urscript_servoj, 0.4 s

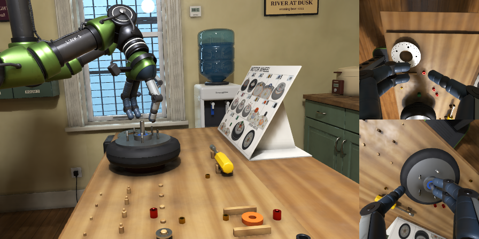R joints -34 4 110 -40 -104 -111, 450 -53 164, -2 1 -100, -66 75 2, 52, tips 0 -35 145, 12 34 147, -12 34 146. L joints 27 -6 121 20 -80 152, 443 362 168, 0 0 -100, 100 -7 0, 30, tips 0 24 129, 12 -23 131, -12 -23 131. Torso joints 777. Base. Camera 486 -800 284, 7 98 -18, 100 -8 -4
servoj([-0.5868, 0.0663, 1.9145, -0.6946, -1.8113, -1.9379]) # right
rq_move(150) # right
set_thumb([0.000, -0.035, 0.145]) # right
set_index([0.012, 0.034, 0.147]) # right
set_middle([-0.012, 0.034, 0.146]) # right
servoj([0.4629, -0.1041, 2.1114, 0.3412, -1.3944, 2.6516]) # left
rq_move(193) # left
set_thumb([0.000, 0.024, 0.129]) # left
set_index([0.012, -0.023, 0.131]) # left
set_middle([-0.012, -0.023, 0.131]) # left
set_torso([0.777])
set_base([0.000, 0.000, 0.0000])

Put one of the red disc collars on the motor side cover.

servoj([-0.2919, -0.0799, 1.9925, -0.5280, -1.4949, -2.2744]) # right
rq_move(149) # right
set_thumb([0.000, -0.035, 0.146]) # right
set_middle([-0.012, 0.033, 0.146]) # right
servoj([0.4628, -0.1035, 2.1106, 0.3407, -1.3943, 2.6515]) # left
set_base([0.000, 0.000, 0.0004])
